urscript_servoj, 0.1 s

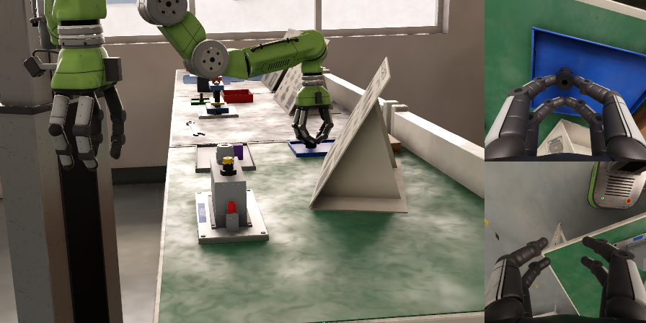R joints 49 -36 95 52 123 144 -23, 316 -469 207, 0 0 -100, -11 99 0, 52, tips 18 -34 147, 18 34 146, -18 34 147, -18 -33 146. L joints 46 -2 28 73 47 -123 -145, 373 477 31, 4 -6 -100, 79 61 0, 21, tips 18 17 147, 18 -19 147, -18 -6 142, -18 5 143. Torso joints 789. Base. Camera 843 -1201 412, -37 90 -24, 93 37 -3
servoj([0.8602, -0.6368, 1.6660, 0.9055, 2.1437, 2.5208, -0.4026]) # right
rq_move(150) # right
set_thumb([0.018, -0.034, 0.147]) # right
set_index([0.018, 0.034, 0.146]) # right
set_middle([-0.018, 0.034, 0.147]) # right
set_ring([-0.018, -0.033, 0.146]) # right
servoj([0.8081, -0.0399, 0.4933, 1.2685, 0.8186, -2.1515, -2.5372]) # left
rq_move(213) # left
set_thumb([0.018, 0.017, 0.147]) # left
set_index([0.018, -0.019, 0.147]) # left
set_middle([-0.018, -0.006, 0.142]) # left
set_ring([-0.018, 0.005, 0.143]) # left
set_torso([0.789])
set_base([0.000, 0.000, 0.0000])

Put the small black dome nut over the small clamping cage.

set_index([0.018, 0.034, 0.147]) # right
set_ring([-0.018, -0.034, 0.146]) # right
servoj([0.7893, -0.0725, 0.5632, 1.2854, 0.8598, -2.2317, -2.3966]) # left
rq_move(243) # left
set_thumb([0.018, -0.001, 0.139]) # left
set_index([0.018, 0.008, 0.135]) # left
set_middle([-0.018, 0.007, 0.136]) # left
set_ring([-0.018, -0.008, 0.135]) # left
set_base([0.000, 0.000, 0.0004])
